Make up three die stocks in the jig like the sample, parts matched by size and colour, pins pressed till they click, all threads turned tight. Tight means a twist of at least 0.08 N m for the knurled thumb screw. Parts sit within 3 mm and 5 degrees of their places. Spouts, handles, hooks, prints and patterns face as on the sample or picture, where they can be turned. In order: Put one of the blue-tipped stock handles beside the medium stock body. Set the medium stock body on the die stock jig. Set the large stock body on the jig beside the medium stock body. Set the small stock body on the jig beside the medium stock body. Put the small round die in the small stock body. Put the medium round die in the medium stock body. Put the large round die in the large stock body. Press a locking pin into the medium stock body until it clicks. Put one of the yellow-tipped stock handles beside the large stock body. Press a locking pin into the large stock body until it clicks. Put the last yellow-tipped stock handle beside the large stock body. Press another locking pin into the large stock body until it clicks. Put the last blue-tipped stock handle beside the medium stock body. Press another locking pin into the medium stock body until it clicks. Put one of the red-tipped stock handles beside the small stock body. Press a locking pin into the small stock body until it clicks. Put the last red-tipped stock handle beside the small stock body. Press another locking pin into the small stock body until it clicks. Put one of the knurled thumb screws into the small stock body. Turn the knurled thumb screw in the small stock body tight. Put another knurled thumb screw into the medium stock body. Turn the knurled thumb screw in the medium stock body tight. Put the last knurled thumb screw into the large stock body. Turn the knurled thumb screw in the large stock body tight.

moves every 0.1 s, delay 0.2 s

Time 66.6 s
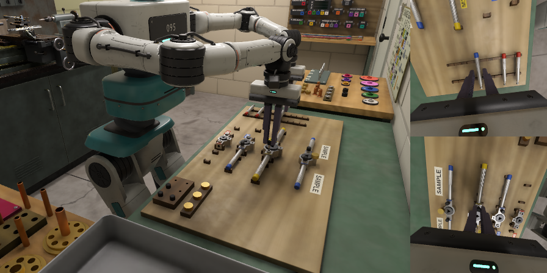C527 R543603447500600500410500543011e486534398 L570609527500600500409500542025e539532594

hold
hold
hold
R500502501 L500506500
R500505501500501500500 L500512500
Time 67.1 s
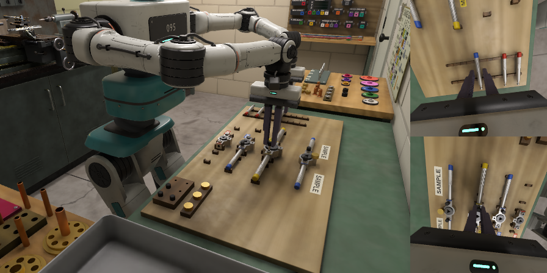C527 R543604447500600500409500543011e486534398 L570610527500600500409500542025e539532594

R500508501500507500500 L500513500
R500508500500514500500 L500510499500500500482
R500506500500518500500 L500506499
R500506500500518500500 L501504500
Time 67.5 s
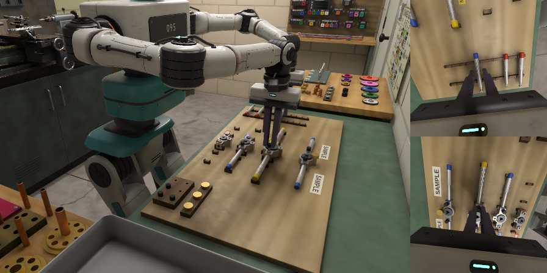C527 R543606447500600500415500552011e486535399 L570615527500600500409500542025e539534594

R500505500500511500500
hold
hold
R500502500500500500510
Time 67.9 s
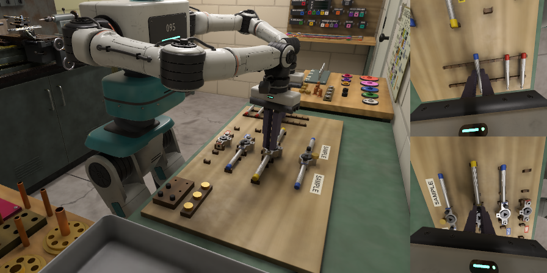C527 R543607447500600500424500566011e486536399 L570615527500600500409500542013e539534593

R500501500500500500508
hold
hold
hold
hold
